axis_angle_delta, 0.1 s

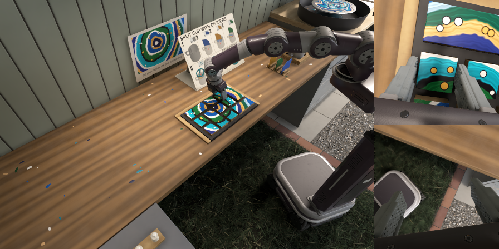R 404 -292 147, 26 43 -87, 84 -54 -1, 94. L 356 610 36, 15 -33 -93, -91 -41 0, 55. Base. Camera -498 1053 844, 64 -20 -74, -31 -95 -1

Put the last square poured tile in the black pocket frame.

right position: 0.0 0.0 0.0
left position: 0.0 0.0 1.3; rotation: 0.44 -0.81 -0.39 0.2; gripper: 6.5
base: 0.0 0.0 0.0
